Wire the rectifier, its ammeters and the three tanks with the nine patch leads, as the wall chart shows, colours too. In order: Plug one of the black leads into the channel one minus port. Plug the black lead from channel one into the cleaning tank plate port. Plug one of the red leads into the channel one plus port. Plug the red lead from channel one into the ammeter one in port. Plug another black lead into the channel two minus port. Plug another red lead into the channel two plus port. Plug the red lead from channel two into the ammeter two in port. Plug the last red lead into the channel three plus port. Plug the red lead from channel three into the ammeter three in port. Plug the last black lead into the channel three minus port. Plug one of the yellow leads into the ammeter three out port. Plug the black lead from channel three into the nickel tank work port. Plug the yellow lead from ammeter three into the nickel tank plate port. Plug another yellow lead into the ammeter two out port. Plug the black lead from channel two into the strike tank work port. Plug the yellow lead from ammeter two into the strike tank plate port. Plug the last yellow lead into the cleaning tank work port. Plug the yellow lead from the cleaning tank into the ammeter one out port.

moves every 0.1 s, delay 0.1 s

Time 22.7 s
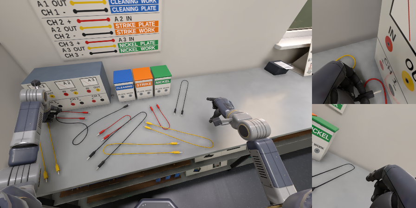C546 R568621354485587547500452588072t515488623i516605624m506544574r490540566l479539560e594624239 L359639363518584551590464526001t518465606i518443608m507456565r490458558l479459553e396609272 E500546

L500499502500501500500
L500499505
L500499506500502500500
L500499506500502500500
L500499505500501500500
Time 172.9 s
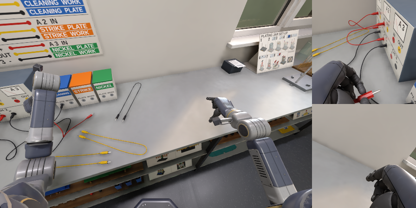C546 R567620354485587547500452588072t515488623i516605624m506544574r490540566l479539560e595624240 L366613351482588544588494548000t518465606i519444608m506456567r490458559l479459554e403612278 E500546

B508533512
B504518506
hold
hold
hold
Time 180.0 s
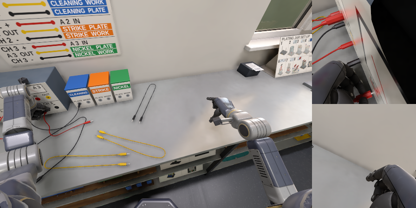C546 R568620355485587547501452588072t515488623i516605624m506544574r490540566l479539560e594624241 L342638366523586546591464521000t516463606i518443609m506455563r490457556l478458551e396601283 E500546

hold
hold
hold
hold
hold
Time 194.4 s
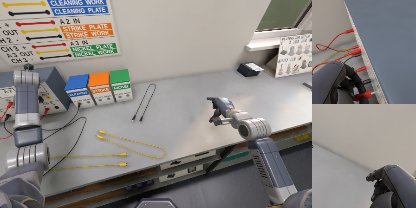C546 R568620355485587547500452588072t515488623i516605624m506544574r490540566l479539560e594624240 L342619364492592539595496530000t517464605i519444607m507455564r490457557l478458552e400602285 E500546

L501498505t504479488i504520486
L501498504
L500498504
L500498505
L500498506
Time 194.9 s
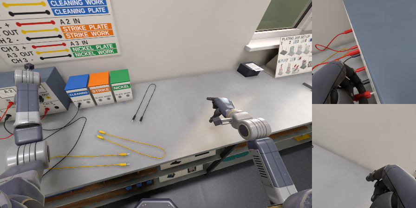C546 R568620355485587547500452588072t515488623i516605624m506544574r490540566l479539560e594624240 L342619366492592538595496530000t516463605i519444607m507455563r490457557l478459551e400601287 E500546

L500498507
L500499508
L500499508
L500499508
L500499509
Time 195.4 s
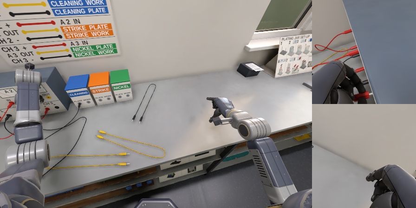C546 R568620355485587547500452588072t515488623i516605624m506544574r490540566l479539560e594624241 L341619367491592539595496530000t514463605i519444607m507455563r490457557l478459551e400601288 E500546

hold
hold
L500498508500503501500
L500497509
L499498509
L499498509500502501500
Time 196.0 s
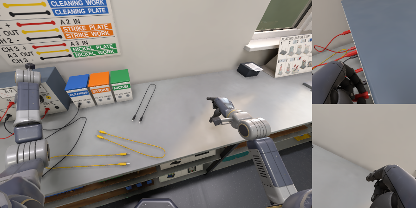C546 R568620355485587548500452588072t515488623i516605624m506544574r490540566l479539560e594624241 L341619367491592538596497529000t513463604i519444607m507455563r490457557l478459551e400600288 E500546

L499499509
L500500509
hold
L501500510
L502499510
L502498510
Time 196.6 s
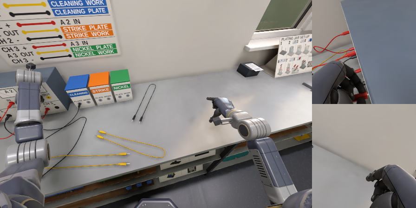C546 R568620355485587548500452588072t515488623i516605624m506544574r490540566l479539560e594624241 L341619368491592538596497529000t512463604i519444607m507455563r490457557l478459551e400600288 E500546

L501498510
L500497510
L500498510
hold
hold
L501499506501502500500
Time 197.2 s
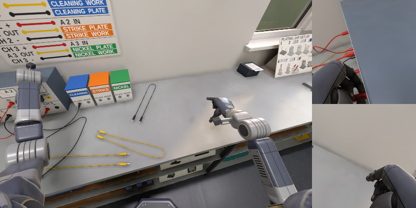C546 R568620355485587548501452588072t515488623i516605624m506544574r490540566l479539560e594624241 L341619368491592538596497529000t512463604i519444607m507455563r490457557l478459551e400600289 E500546

L502499502
L503499500e497501497
L503499500
L503498500500501499500
hold
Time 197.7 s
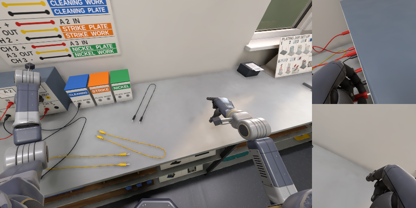C546 R568620355485587547500452588072t515488623i516605624m506544574r490540566l479539560e595624240 L342619366491592539596497528000t514463605i519444607m507455563r490457557l478459551e400601286 E500546

hold
hold
L501499499500500500500
hold
Lt505480487r499499499
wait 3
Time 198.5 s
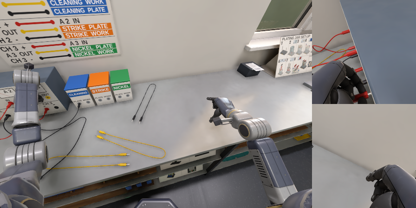C546 R568620354485587547500452588072t515488623i516605624m506544574r490540566l479539560e595624240 L342619366492592539596496528000t514463605i519444607m507455563r489457556l478458551e399601286 E500546

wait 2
Lt505481488i504519486
Lt502491495i502510494
Lt500501500i500501500
Lt500502500i499499500
Lt500503500i498498500
L500499499t500503499i499497499
Lt501505501i499494499m500501503r500502502l500501502
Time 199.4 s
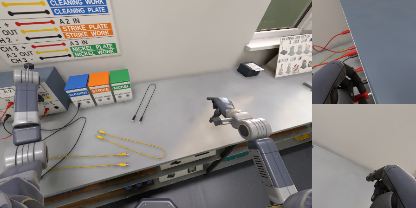C546 R568620354485587547500452588072t515488623i516605624m506544574r490540566l479539560e595624240 L342619366492592539596496528002t514466605i519442608m507455563r489457556l478458551e399601286 E500546

Lt502504501m500500506r500501503l501502503
Lt503502501i499497500m500500506r500502507l501502505
Lm500500506r500500504l501501503
Lm500501505r500501503
Lm499501504r500500502l500500502
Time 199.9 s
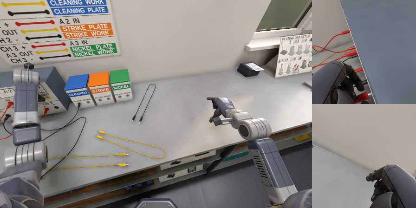C546 R568620354485587547500452588072t515488623i516605624m506544574r490540566l479539560e595624240 L342619366492592539596496528009t517470606i518436607m507456569r490459562l478461556e399601286 E500546

hold
Lm500500502r500500502
Lr500500502l501500502
L502499497501500500500m500500501
L504499493502500501500
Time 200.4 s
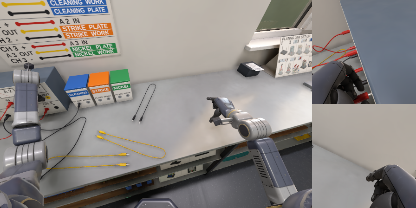C546 R568620354485587547500452588072t515488623i516605624m506544574r490540566l479539560e595624240 L341619366492592539596496528008t517470606i518436607m506457574r490459564l478461558e399601286 E500546

L504500489503499502500r500501501
L504500487504498502500l500500501
L503499488503499501500
L502499491502499501500
L502500494
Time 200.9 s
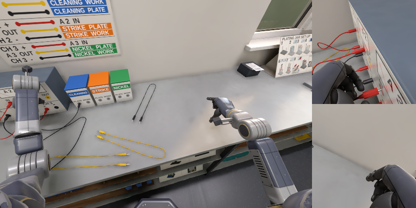C546 R568620354485587547500452588072t515488623i516605624m506544574r490540566l479539560e595624240 L343619361489589544596497529008t517470606i518436607m506457574r490460566l478461560e400607280 E500546

hold
hold
hold
Lt501495500i501505500
hold
hold
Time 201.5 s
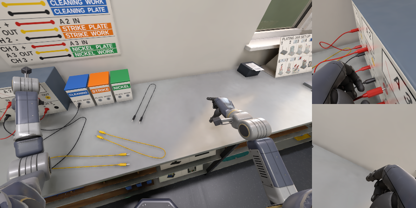C546 R568620354485587547500452588072t515488623i516605624m506544574r490540566l479539560e595624240 L343619360489589544595497530005t517468606i518438608m506457574r490460566l478461560e401609279 E500546

Li500505500
hold
Lt499499500i500505500
Lt500498500i501505500
Lt500497501i501505500
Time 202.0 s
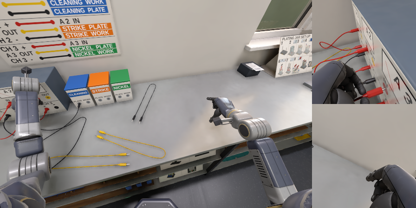C546 R568620354485587547500452588072t515488623i516605624m506544574r490540566l479539560e595624240 L343619360489589544595497530000t517464606i519445608m506457574r490460566l478461560e401609279 E500546

Lt500501500i500501499
Lt501491495i502509494m500500498r500500498l501500498
Lt502485491i503514490m500500497r500500497
Li502513492m500500497l501500497
Lt501484491i501515490m500500497r500500497l501500497
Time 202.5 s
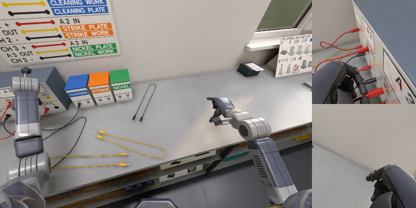C546 R568620354485587547500452588072t515488623i516605624m506544574r490540566l479539560e595624240 L343619360489589544595497530000t518462606i520447608m506457571r490460563l479461558e401609279 E500546

Lt502486492i503514491m500500497r500500497
Lt502490495i502510494m500500497l501500498
Lt502490494i502511494m500500497r500500497l500500498
Lm500500497l500500498
L500499501501500500500t502488493i503512492m500500497r500499497l500500498
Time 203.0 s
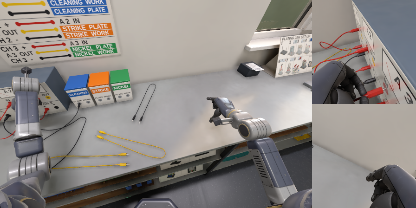C546 R568620354485587547500452588072t515488623i516605624m506544574r490540566l479539560e595624240 L343619360489589544595497530000t517462606i519447608m506457567r490460560l479461554e401609279 E500546

L500499503t502486491i503514490m500500497l500499498
L500498504t502483490i503516489r500499498
L500498505t503481488i504518487m500499498r500499498
L500499506t504479486i505520485l500499499
L500499507t504478484i505521483m500499499r500499499
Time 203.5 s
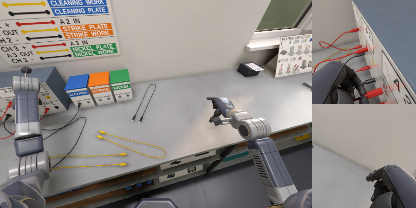C546 R568620355485587547500452588072t515488623i516605624m506544574r490540566l479539560e595624240 L343619361489589544595497530000t516462606i519447608m506456564r490459557l478460552e401608280 E500546

L500498508501501500500m500499499r500499499l500499499
L500498509t505478484r500498499
L500498511
L500497512
L500497512
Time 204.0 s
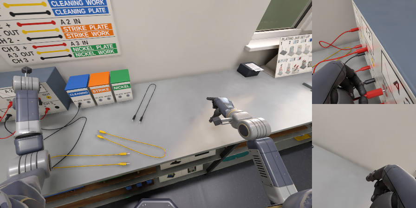C546 R568620355485587548500452588072t515488623i516605624m506544574r490540566l479539560e594624241 L342620362489589544595496531000t516461606i519447607m506455562r490457556l478459551e400607282 E500546

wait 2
L500496512
hold
L500496512502502501500
L499497512
L499498512501502501500
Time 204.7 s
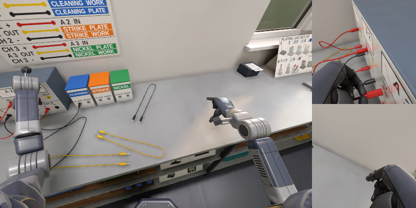C546 R568620355485587548500452588072t515488623i516605624m506544574r490540566l479539560e594624241 L342619362489589544595496531000t516461606i519447607m506455562r490457556l478459551e400607282 E500546

L500499513
L501499513
L502499513501502501500
L502498513
L502497513
L501496513
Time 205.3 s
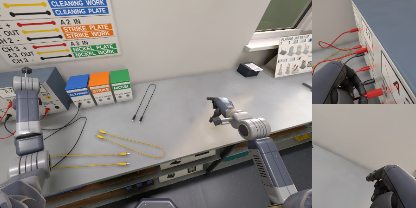C546 R568620355485587548500452588072t515488623i516605624m506544574r490540566l479539560e594624241 L342619362489589545595496531000t516461606i519447607m506455562r490457556l478459551e401608282 E500546

hold
hold
L500497513
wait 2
L501496513
L501495512
L500495512
L499497509
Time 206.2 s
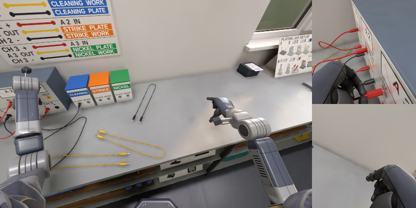C546 R568620355485587548500452588072t515488623i516605624m506544574r490540566l479539560e595624241 L342619362489589545595496530000t516461606i519447607m506455562r490457556l478459551e401607282 E500546

L499498509501502501500
L498499508
L499500509
L500500509
L501501509
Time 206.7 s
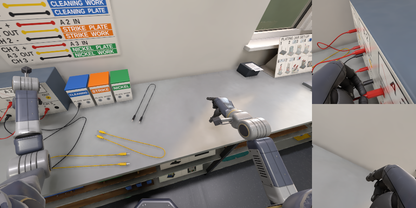C546 R568620355485587548501452588072t515488623i516605624m506544574r490540566l479539560e594624241 L342619362489589545595497530000t516461606i519447607m506455562r490457556l478459551e400607282 E500546

L502501509
hold
L503500509
L503499509
L503498509
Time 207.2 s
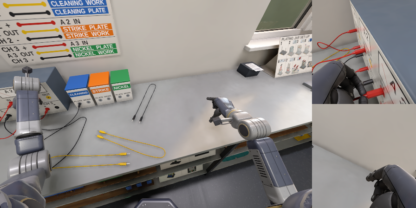C546 R568620355485587548500452588072t515488623i516605624m506544574r490540566l479539560e594624241 L342619363489589545595497530000t516461605i519447607m506455562r490457556l478459551e401608282 E500546

L503496509
L502496508
L501496508
L500496508
L500497508
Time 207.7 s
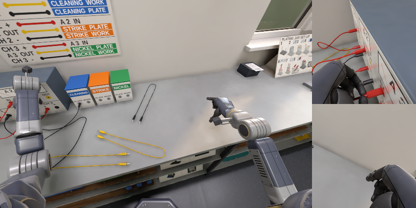C546 R568620355485587547500452588072t515488623i516605624m506544574r490540566l479539560e595624241 L342619362489589545595497530000t516461605i519447607m506455562r490457556l478459551e401607282 E500546

L500498508
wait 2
L501498507
L501498506
hold
L501498505
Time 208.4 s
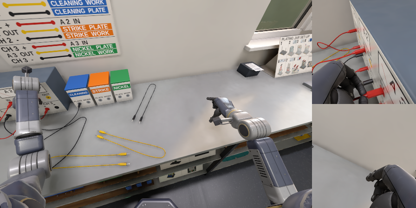C546 R568620355485587547500452588072t515488623i516605624m506544574r490540566l479539560e595624241 L342619362489589545595497530000t516461606i519447607m506455562r490457556l478459551e401608282 E500546

hold
hold
L500500500500500500500
hold
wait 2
L500499499500500500500
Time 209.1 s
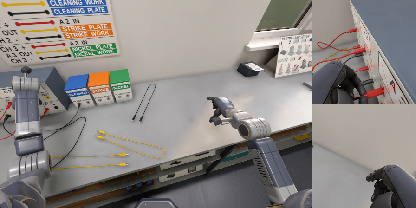C546 R568620355485587547500452588072t515488623i516605624m506544574r490540566l479539560e594624240 L342619361489589545595497530000t516461606i519447607m506455562r490457556l478459551e401608281 E500546

hold
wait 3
Lt504481487i504519486m500500501r499500501l500500501
Lt503490494i502508494m500502504r499500503l501501503
Lt501503500i499495499m500502509r500501506l501502507
Lt501508502i499490500m500501506r500502506l500501505
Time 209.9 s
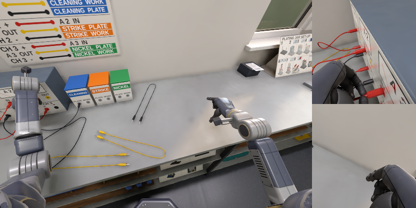C546 R568620354485587547500452588072t515488623i516605624m506544574r490540566l479539560e594624240 L342619361489589544595497530000t516462606i519447607m506456565r490457558l478459553e401608281 E500546

Lt501509503i498489501m500500504l500501503
Lt501508502i499492501m500500502r500501502l500500502
Lt500502500i499497501m500500502r500500502
Lt500499498i500501500m500500502r500500502
Li500501500m500500502r500500502l501500501
Lt500499499m500500502l501500501
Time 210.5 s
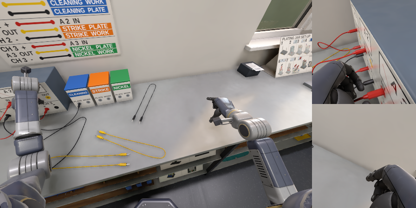C546 R568620354485587547500452588072t515488623i516605624m506544574r490540566l479539560e595624240 L342619361489589545595497530008t518470607i518436608m506457572r490459564l478460558e401608280 E500546

Lm500500502r500501501
Lr500501501
Lm500499501
L502496497t500502500i500498500
L504489494501501500500
L506483486
L508479475499501500500
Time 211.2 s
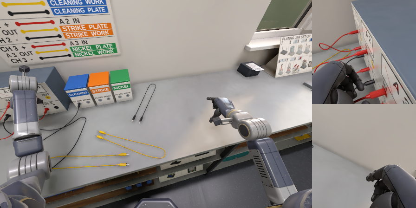C546 R568620354485587547500452588072t515488623i516605624m506544574r490540566l479539560e595624240 L343616359489588545596497529010t518471606i518435608m506456574r490460566l479461559e401608280 E500546

L509479466494503499500
L510481460488507497500
L511488460484509497500
L512498464482510497500e490498489
L511505470482510497500
